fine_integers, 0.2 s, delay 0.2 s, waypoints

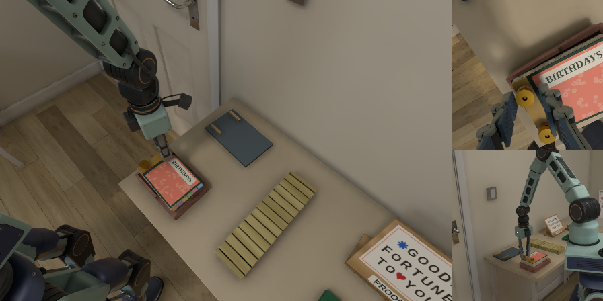R 384 -186 97, 1 1 -100, -64 -77 -1, 33. Base. Camera 108 -460 676, 49 17 -86, 35 -94 2
38366,-18600,9720,-29437,10632,-78,3307,0,0,0

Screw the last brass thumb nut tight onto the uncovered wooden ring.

38339,-18615,9743,-29414,10681,-71,1612,35,76,0
